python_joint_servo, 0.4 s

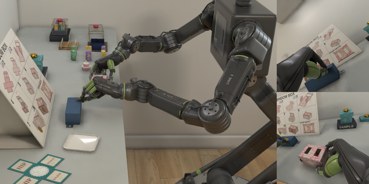R joints 41 33 -49 100 42 -43 72, 561 -28 846, 9 76 -65, 100 -8 4, 32, tips 16 20 124, 16 89 125, 6 45 63, -10 43 56, -22 42 51. L joints 39 43 -57 102 -37 -47 91, 630 195 878, 81 -2 -58, -58 1 -81, 0, tips 14 -37 125, 18 -46 123, 6 -44 64, -10 -40 58, -21 -41 52. Torso joints 342. Base. Camera 570 1713 1576, -8 -91 -41, -100 8 4
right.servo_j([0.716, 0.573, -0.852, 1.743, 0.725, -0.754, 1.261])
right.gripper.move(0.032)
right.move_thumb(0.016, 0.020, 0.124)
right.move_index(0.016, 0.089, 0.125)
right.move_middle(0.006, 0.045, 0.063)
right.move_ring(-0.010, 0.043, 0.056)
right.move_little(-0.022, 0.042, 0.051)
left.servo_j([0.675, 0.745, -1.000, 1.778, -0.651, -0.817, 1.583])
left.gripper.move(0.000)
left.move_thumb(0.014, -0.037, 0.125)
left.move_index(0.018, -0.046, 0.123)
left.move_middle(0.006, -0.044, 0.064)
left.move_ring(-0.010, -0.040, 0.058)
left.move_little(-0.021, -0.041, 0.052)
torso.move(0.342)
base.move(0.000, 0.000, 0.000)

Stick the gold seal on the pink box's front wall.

right.servo_j([0.717, 0.572, -0.853, 1.740, 0.728, -0.754, 1.260])
right.gripper.move(0.017)
right.move_thumb(0.016, 0.030, 0.122)
right.move_index(0.016, 0.079, 0.126)
right.move_middle(0.006, 0.044, 0.063)
right.move_little(-0.021, 0.042, 0.051)
left.servo_j([0.729, 0.767, -1.000, 1.824, -0.557, -0.843, 1.517])
left.move_thumb(0.018, -0.058, 0.118)
left.move_index(0.018, -0.043, 0.121)
left.move_middle(0.006, -0.045, 0.063)
left.move_ring(-0.010, -0.042, 0.056)
